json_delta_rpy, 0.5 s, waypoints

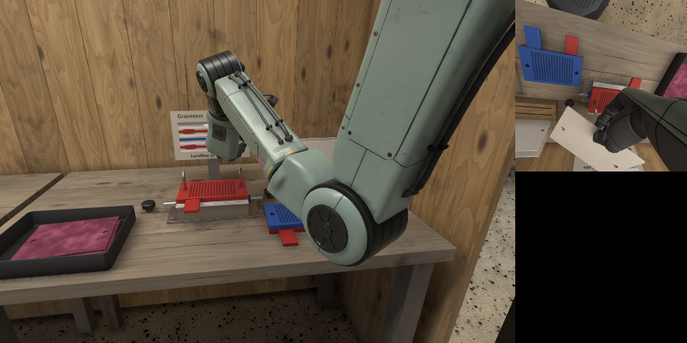R 455 -397 1053, 12 -96 -26, 27 29 -92, 0, tips 19 47 148, 27 64 150, 5 64 149, -16 64 144. Base. Camera 158 280 1261, 32 -87 -37, -94 -35 0

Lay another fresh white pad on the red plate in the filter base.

{"arm": {"position": {"x": 49.9, "y": 55.9, "z": -44.7}, "rotation": {"roll": -7.0, "pitch": 20.0, "yaw": 23.3}, "thumb": {"thumb_x": 5.0, "thumb_y": 34.9, "thumb_z": -17.0}, "index": {"index_x": -1.4, "index_y": -22.3, "index_z": -10.4}, "middle": {"middle_x": 1.0, "middle_y": -8.8, "middle_z": -4.4}, "ring": {"ring_x": 0.5, "ring_y": -2.5, "ring_z": -0.9}}}
